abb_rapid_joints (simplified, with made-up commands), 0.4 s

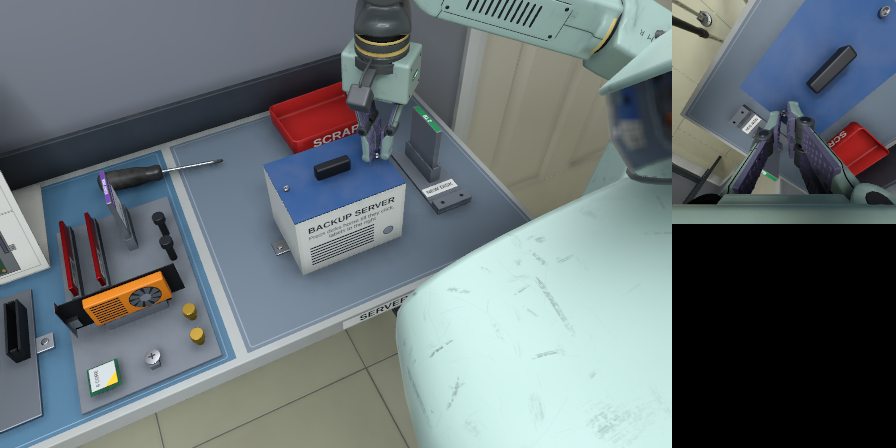R joints 67 108 -59 118 122 -106 109, 580 -14 132, 0 0 -100, 74 67 0, 8. Torso joints 561. Camera 104 249 611, 60 -24 -77, -42 -91 -4
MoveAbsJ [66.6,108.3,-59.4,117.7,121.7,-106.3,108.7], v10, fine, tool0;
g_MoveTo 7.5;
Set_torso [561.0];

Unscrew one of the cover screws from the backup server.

MoveAbsJ [65.0,107.6,-59.2,117.6,121.1,-107.0,52.8], v20, fine, tool0;
g_MoveTo 0.0;
